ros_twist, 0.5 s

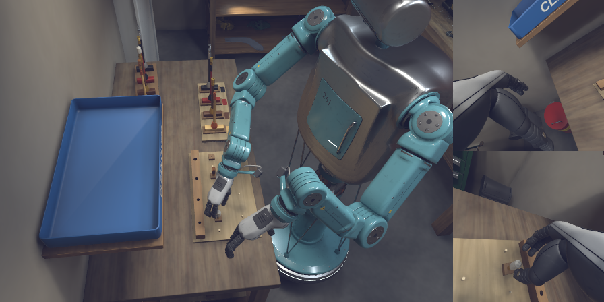R 518 24 87, 0 -1 -100, 88 47 -1, 37, tips 15 21 125, 24 73 125, 7 73 125. L 537 247 292, 0 0 -100, -100 0 0, 96, tips 15 12 123, 21 -106 124, 4 -106 125. Base. Camera 782 552 1104, -30 -56 -77, -90 42 4

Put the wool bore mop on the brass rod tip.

right_twist: {linear: {x: 0.000, y: 0.000, z: -0.044}, angular: {x: 0.00, y: 0.00, z: 0.00}}
right_gripper: {position: 0.026}
right_thumb: {thumb_x: 0.000, thumb_y: 0.013, thumb_z: 0.000}
right_index: {index_x: 0.000, index_y: -0.010, index_z: 0.000}
right_middle: {middle_x: 0.000, middle_y: -0.011, middle_z: 0.000}
left_twist: {linear: {x: 0.000, y: 0.000, z: 0.000}, angular: {x: 0.00, y: 0.00, z: 0.00}}
left_gripper: {position: 0.096}
left_thumb: {thumb_x: 0.000, thumb_y: 0.000, thumb_z: 0.000}
left_index: {index_x: 0.000, index_y: 0.000, index_z: 0.000}
left_middle: {middle_x: 0.000, middle_y: 0.000, middle_z: 0.000}
cmd_vel: {linear: {x: 0.000, y: 0.000}, angular: {z: 0.000}}
